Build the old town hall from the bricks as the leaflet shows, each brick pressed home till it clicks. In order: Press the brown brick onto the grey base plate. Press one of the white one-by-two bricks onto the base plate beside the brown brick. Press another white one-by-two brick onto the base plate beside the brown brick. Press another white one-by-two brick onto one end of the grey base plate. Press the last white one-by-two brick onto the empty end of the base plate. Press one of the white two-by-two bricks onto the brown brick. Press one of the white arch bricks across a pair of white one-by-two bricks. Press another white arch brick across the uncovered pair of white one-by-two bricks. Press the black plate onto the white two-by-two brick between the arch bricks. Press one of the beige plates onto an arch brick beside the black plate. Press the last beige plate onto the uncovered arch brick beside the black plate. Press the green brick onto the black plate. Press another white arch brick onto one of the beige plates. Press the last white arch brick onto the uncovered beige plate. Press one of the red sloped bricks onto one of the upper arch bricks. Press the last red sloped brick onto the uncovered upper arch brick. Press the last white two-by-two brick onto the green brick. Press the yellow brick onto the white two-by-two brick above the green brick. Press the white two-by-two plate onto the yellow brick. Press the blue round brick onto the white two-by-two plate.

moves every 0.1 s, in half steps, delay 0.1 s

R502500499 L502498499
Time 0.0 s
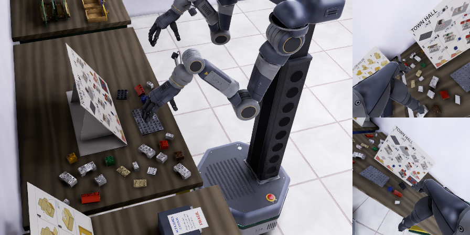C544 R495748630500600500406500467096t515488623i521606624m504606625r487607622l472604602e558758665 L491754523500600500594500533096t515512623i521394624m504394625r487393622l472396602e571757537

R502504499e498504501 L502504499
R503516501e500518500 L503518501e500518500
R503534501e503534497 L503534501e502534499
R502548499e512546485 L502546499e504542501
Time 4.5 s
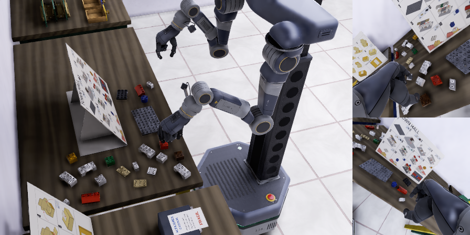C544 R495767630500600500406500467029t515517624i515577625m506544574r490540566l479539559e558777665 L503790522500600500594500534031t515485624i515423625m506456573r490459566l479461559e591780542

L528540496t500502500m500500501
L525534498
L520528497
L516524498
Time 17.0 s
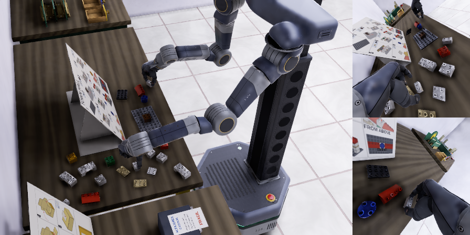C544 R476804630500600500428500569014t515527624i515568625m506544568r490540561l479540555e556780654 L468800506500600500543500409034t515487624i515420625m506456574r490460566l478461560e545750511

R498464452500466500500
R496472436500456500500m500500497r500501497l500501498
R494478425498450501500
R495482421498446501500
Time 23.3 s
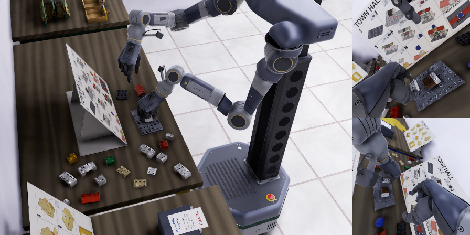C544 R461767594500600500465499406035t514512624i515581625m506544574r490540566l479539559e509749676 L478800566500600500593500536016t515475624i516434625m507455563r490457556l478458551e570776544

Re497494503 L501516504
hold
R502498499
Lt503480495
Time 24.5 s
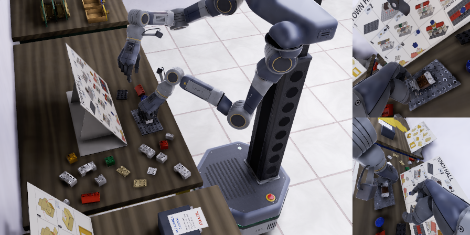C544 R461767594500600500465500406035t514513624i515581625m506544574r490540566l479539559e509748676 L477803566500600500593500537016t516475624i516434625m507455563r490457556l478458551e570776544

L499502503
L498504505499500498500
L499504504
L501504504
L503506501
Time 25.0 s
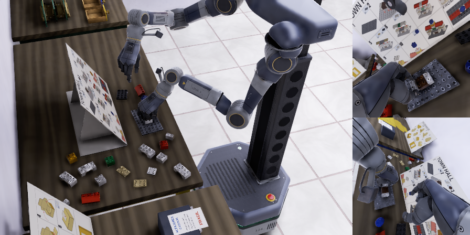C544 R461767594500600500465500406035t514513624i515581625m506544574r490540566l479539559e509748676 L477804567501600499593499537016t516475624i516434625m507455563r490457556l478458551e569776545

L502506499
L502504499
hold
hold
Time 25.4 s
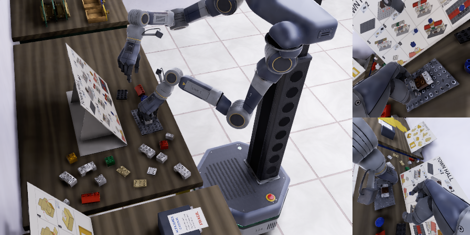C544 R461767594500600500465500406035t514513624i515581625m506544574r490540566l479539559e509748676 L477805567501600499593499537016t516475624i516434625m507455563r490457556l478458551e569776545

L504504499
L504506499
L503508497
L501512497
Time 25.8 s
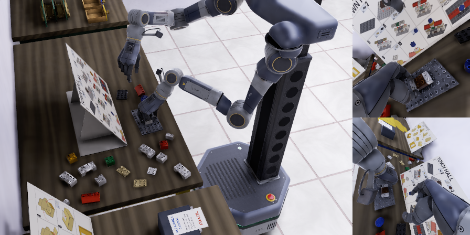C544 R461767594500600500465500406035t514513624i515581625m506544574r490540566l479539559e509748676 L477806567501600499593499537016t516475624i516434625m507455563r490457556l478458551e570776544

L502512499t501481494
L504510499
hold
R502500499 L504510499499500498500
hold
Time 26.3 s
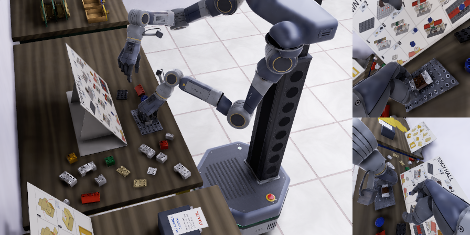C544 R461767594500600500465500406035t514513624i515581625m506544574r490540566l479539559e509748676 L477807567501600499593500537016t516475624i516434625m507455563r490457556l478458551e570776544

hold
L504508499t501485496i502514496
L504504499t500495499i500505499
L504502499t500501500i500499500
L504498499t500502500i500498500
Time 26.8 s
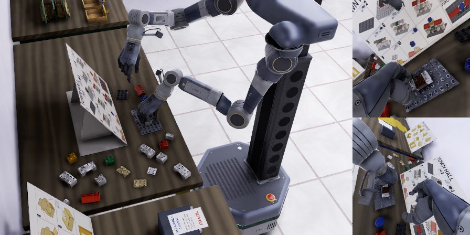C544 R461768594500600500465500406035t514513624i515581625m506544574r490540566l479539559e509748676 L477807567501600499593499537017t515476624i515433625m507455563r490457556l478458551e570776545

L504496499t500503500i500497500
L504494499t500504500i500496500
L504486499t500511500i500488500m500501505r500502504l500502504
L504478499t500509500m500502507r500501504l500501503
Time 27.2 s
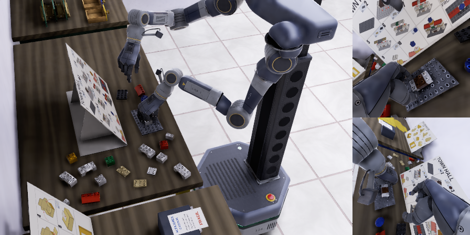C544 R461767594500600500465500406035t514513624i515581625m506544574r490540566l479539559e509748676 L477805567502600499593499537025t515481624i515427625m507455563r490457556l478459551e569776545

L506464494m500502507r500502507l501502506
L514450484m500501507r500500504
L528440466500498500500r500500504l500500503
L544436450r500500502l500500502
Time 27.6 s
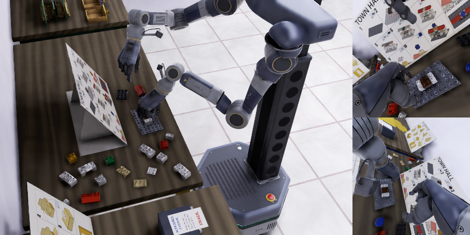C544 R461767594500600500465500406035t514513624i515581625m506544574r490540566l479539559e509748676 L480795564501600499593499538034t515487624i515419625m507457573r490459563l479461557e569776544

L553434441500498500500r500500502l500500502
L558434432500496500500m500500501
L560434430500496500500r500501501
L562436429500496500500r500501501
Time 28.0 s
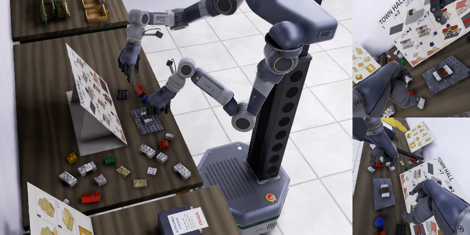C544 R461767594500600500465500406035t514513624i515581625m506544574r490540566l479539559e509748676 L492781550501600499592500540034t515487624i515419625m507457574r490459565l478461559e575777542

L562436429500496500500
L562438429r500500501
L562436429499496498500
L557440435
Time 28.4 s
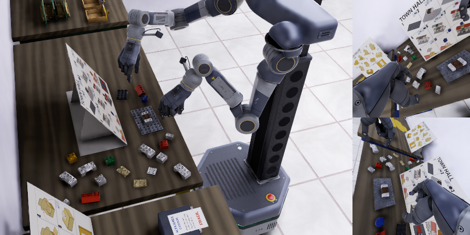C544 R461767594500600500465500406035t514513624i515581625m506544574r490540566l479539559e509748676 L505767534500600500590500543034t515487624i515419625m507457574r490460566l478461559e575777539

L541458453500498500500
L522476473500498500500
L511478483e481494511
L511480483498498501500e477492549
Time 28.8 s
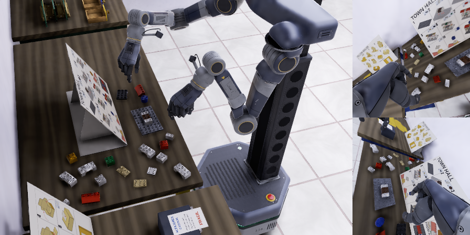C544 R461767594500600500465500406035t514513624i515581625m506544574r490540566l479539559e509748676 L511760527500600500590500544034t515487624i515419625m507457574r490460566l478461559e571776538

L514486486e477492572
L516488486e476488570
L516488486e474482565
L515488484500498500500e473480554
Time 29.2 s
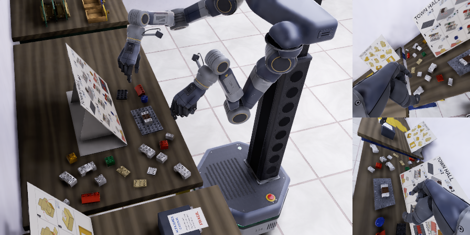C544 R461767594500600500465500406035t514513624i515581625m506544574r490540566l479539559e509748676 L514757524500600499590501544034t515487624i515419625m507457574r490460566l478461559e566773553

L515488484e473478544
L522476473500498500500e451458558
L539458454500498500500e414418580
L552448443500496500500e388380572
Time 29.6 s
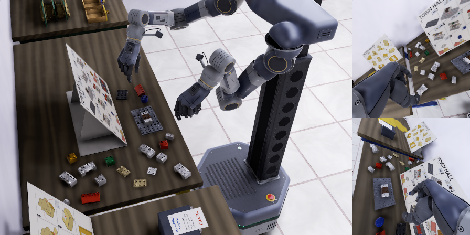C544 R461767594500600500465500406035t514513624i515581625m506544574r490540566l479539559e509748676 L519751517499600500589501545034t515487624i515419625m507457574r490460566l478461559e554763567

L557444439499496498500e382356538
L559440434499496498500e387346498
L558440432e404348464
L555444435500496500500e428362447
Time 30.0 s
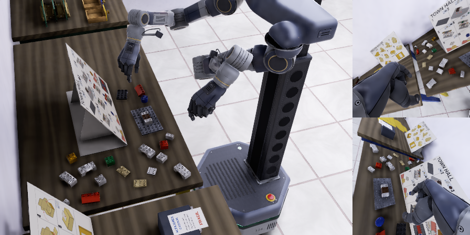C544 R461767594500600500465500406035t514513624i515581625m506544574r490540566l479539559e509748676 L531739504500600501588500547034t515487624i515419625m507457574r490460566l478461559e530731568

L546452445e453386447
L538462457497498499500e473410461
L526474472497498499500e487438477
L515484484e495462491
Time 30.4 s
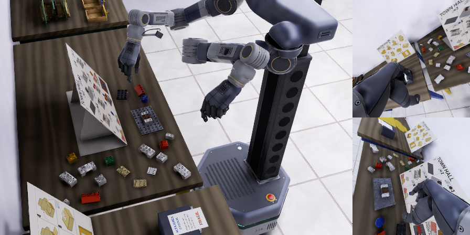C544 R461767594500600500465500406035t514513624i515581625m506544574r490540566l479539559e509748676 L538731495500600501587500549034t515487624i515419625m507457574r490460566l478461559e523710559

L508492493
hold
hold
hold
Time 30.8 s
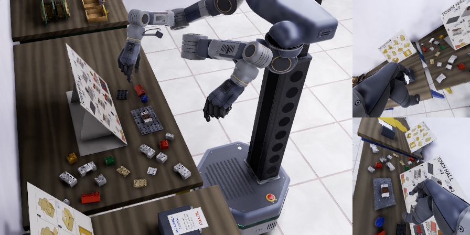C544 R461767594500600500465500406035t514513624i515581625m506544574r490540566l479539559e509748676 L539730494500600500587500549034t515487624i515419625m507457574r490460566l478461559e522707559

B500501497
B499504491
B498507482
B496511473
B495514464
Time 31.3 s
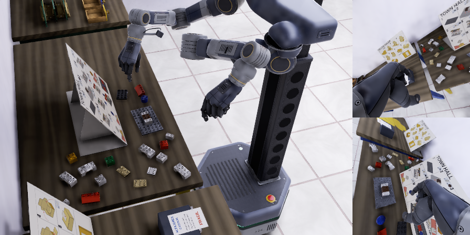C544 R462768598500600500461500408035t514513624i515581625m506544574r490540566l479539559e515748678 L536730495500600500589500546034t515487624i515419625m507457574r490460566l478461559e522707560

B495518456
B494521448
B493523441
B493525435
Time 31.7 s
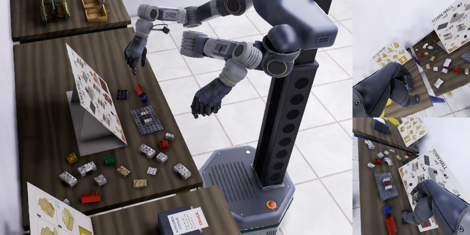C544 R468767610500600500448500414035t514513624i515581625m506544574r490540566l479539559e533748682 L527730498500600500595500533034t515487624i515419625m507457574r490460566l478461559e522707565

B493528431
B492530427
B492531423
B492532420
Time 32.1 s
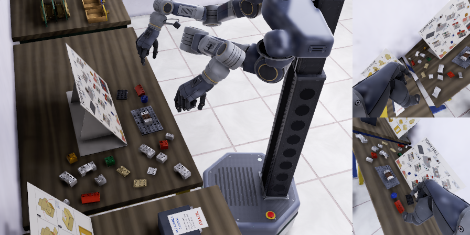C544 R480767627500600500431500427035t514513624i515581625m506544574r490540566l479539559e560748683 L513730505500600500599500511034t515487624i515419625m507457574r490460566l478461559e523707571

B491532419
B491532420
B492532421
B492531423
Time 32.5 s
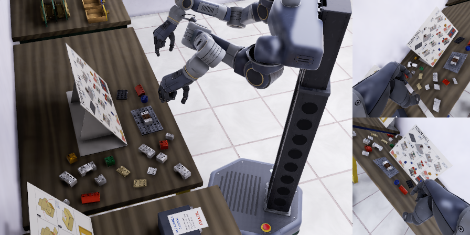C544 R498767642499600500416499447035t514513624i515581625m506544574r490540566l479539559e589748677 L500730516500600500599500487034t515487624i515419625m507457574r490460566l478461559e526707577

B492529425
B492528430
B493526435
R501498497 B493524441
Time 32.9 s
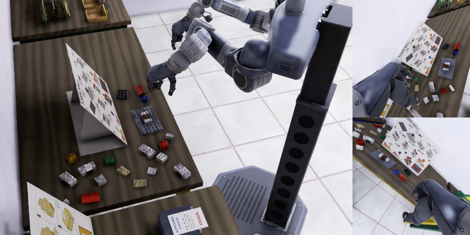C544 R517767652500600500406500467035t514513624i515581625m506544574r490540566l479539559e613748666 L491730528500600500594500465034t515487624i515419625m507457574r490460566l478461559e530707583

B494521447
B495518454
B496515462
B496511471
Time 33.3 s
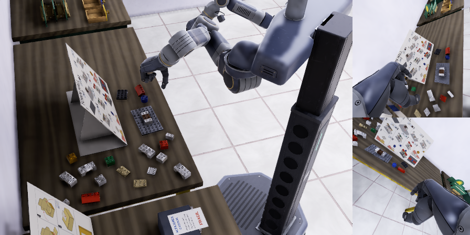C544 R531767656500600500402500482035t514513624i515581625m506544574r490540566l479539559e627748656 L486730538500600500587500451034t515487624i515419625m507457574r490460566l478461559e533707585

B497508480
B499504489
hold
hold
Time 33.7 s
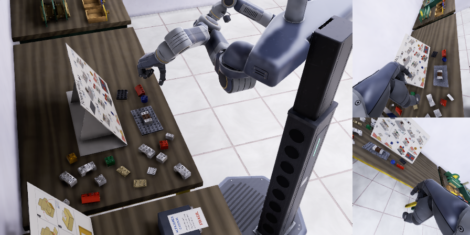C544 R536767657500600500401500487035t514513624i515581625m506544574r490540566l479539559e631748653 L485730541500600500584500446034t515487624i515419625m507457574r490460566l478461559e534707586

hold
hold
hold
hold
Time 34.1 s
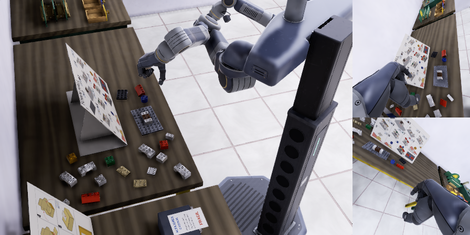C544 R536767657500600500401500487035t514513624i515581625m506544574r490540566l479539559e631748653 L485730541500600500584500446034t515487624i515419625m507457574r490460566l478461559e534707586

hold
hold
R498502488500502500500 L495500491500496500500e499490498
R492506473500504500500 L487500481500492500500e496482501
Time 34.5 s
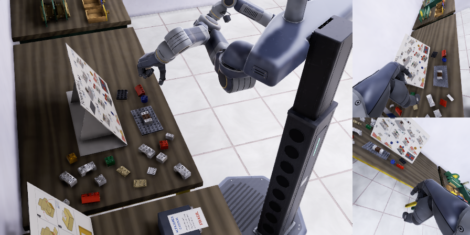C544 R536768656500600500401500488035t514513624i515581625m506544574r490540566l479539559e631748653 L484730541500600500585500447034t515487624i515419625m507457574r490460566l478461559e533707586

R484512449500506500500 L474502469500484500500e490468495
R478520427500508500500 L459502457500478500500e487448494
R471526406500512500500 L445504441500470500500e476436487
R466530393500516500500 L431504427500460500500e454460478
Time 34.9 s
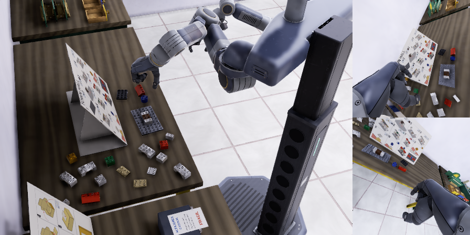C544 R531772642500600500400500494035t514513624i515581625m506544574r490540566l479539559e627752650 L476731532501600500592500462034t515487624i515419625m507457574r490460566l478461559e529696584

R463532386502516499500 L421504418501454502500e434494471
R462534384500516500500 L415506412499452503500e423522462
R462534384500516500500 L412506408498450501500e421534456
R465534385500516500500 L412506408498448501500e429532456
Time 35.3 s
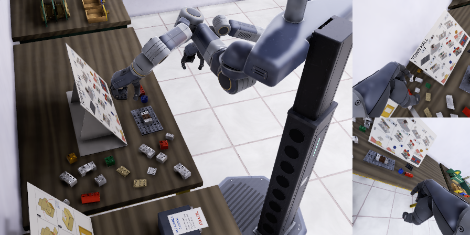C544 R522780617500600500400500506035t514513624i515581625m506544574r490540566l479539559e615758645 L457732514501600500600499497034t515487624i515419625m507457574r490460566l478461559e513697576

R465532385501516502500 L414504410499448503500e436522451
R465534385501516502500 L414504410499450503500e438520446
R465534385500516500500 L414506410498450501500e441520443
R463532386498516501500 L412506410500448500500e443522437
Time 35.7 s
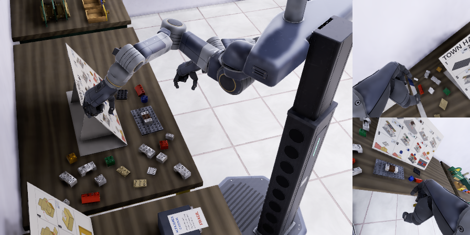C544 R514787591500600501402500518035t514513624i515581625m506544574r490540566l479539559e598760634 L438733494501600500594499534034t515487624i515419625m507457574r490460566l478461559e499701564

R463532386498516501500 L412504410499448503500
R465534385500516500500 L415506412499450503500
R465532385501516502500 L421504418499454503500e452514420
R468530388499514503500 L430504423498456501500e460508419
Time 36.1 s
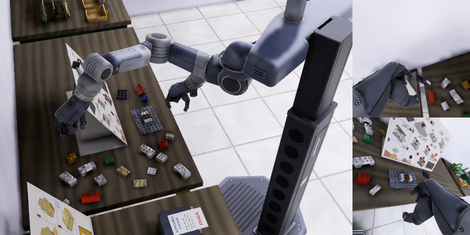C544 R506795566501600501405500530035t514513624i515581625m506544574r490540566l479539559e581759618 L419735475501600501575499566034t515487624i515419625m507457574r490460566l478461559e488704547

R474526403499512503500 L443502437498464501500e468506424
R478522421498510501500 L458502454499472503500
R485514446498508501500 L472500470499482503500
R495508468 L485500482498488501500
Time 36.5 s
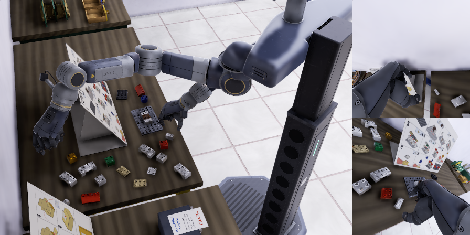C544 R500800549501600500408501538035t514513624i515581625m506544574r490540566l479539559e571755603 L408736464500600500560500580034t515487624i515419625m507457574r490460566l478461559e482705533

R499502485
L502498499
hold
hold
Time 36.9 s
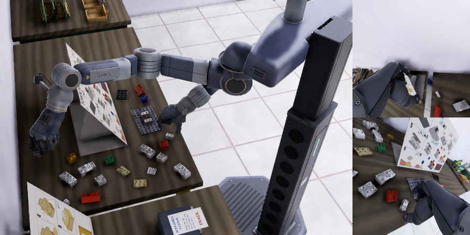C544 R500801547500600500408500538035t514513624i515581625m506544574r490540566l479539559e571755601 L407736463500600500557500582034t515487624i515419625m507457574r490460566l478461559e482705531

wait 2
R503498501 L505496502
R503498503 L506496504
L505496502
hold
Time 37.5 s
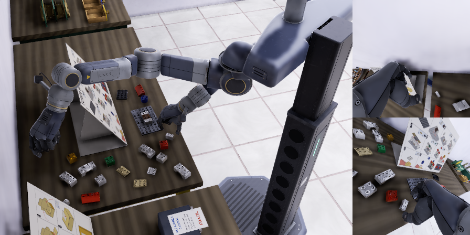C544 R500800547500600500408500538035t514513624i515581625m506544574r490540566l479539559e571755602 L408735463500600499558500582034t515487624i515419625m507457574r490460566l478461559e482705532

hold
R504510501t501505500i500495500
R504520501
R504528501t500505500
R504530499t500504500i500496500
